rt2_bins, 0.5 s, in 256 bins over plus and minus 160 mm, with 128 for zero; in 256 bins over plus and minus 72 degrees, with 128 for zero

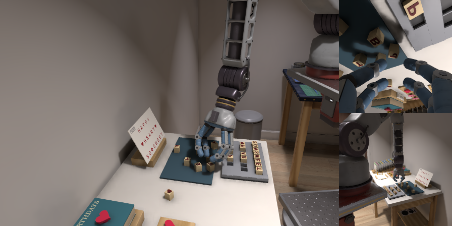R 682 240 69, 35 36 -87, -71 70 0, 26, tips 19 -21 147, 18 21 146, -18 20 146, -18 -21 146. Base. Camera 800 862 491, 0 -92 -40, -100 3 -6

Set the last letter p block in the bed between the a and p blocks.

0 131 129 127 128 128 118 203 128 128 128 128 128 128 128 128 128 128 128 128 128 128 128
